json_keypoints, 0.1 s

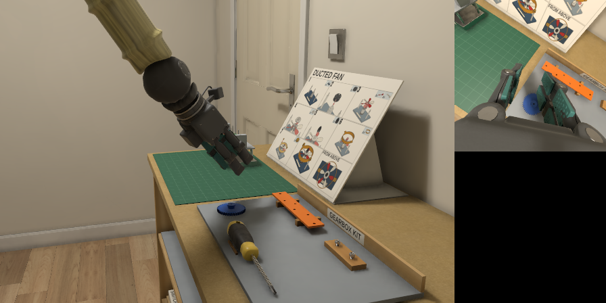R 603 -446 106, 60 -25 -76, -39 -92 -1, 40. Base. Camera -169 -917 360, 82 52 -25, 53 -85 -1
{"arm": {"points": [531.5, -415.8, 197.4, 615.2, -418.4, 106.5, 591.8, -473.1, 105.9]}, "base": [0.0, 0.0, 0.000]}

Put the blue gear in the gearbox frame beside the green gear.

{"arm": {"points": [511.9, -428.3, 177.2, 593.1, -433.7, 84.1, 567.8, -487.6, 84.2]}, "base": [0.1, 0.0, 0.000]}
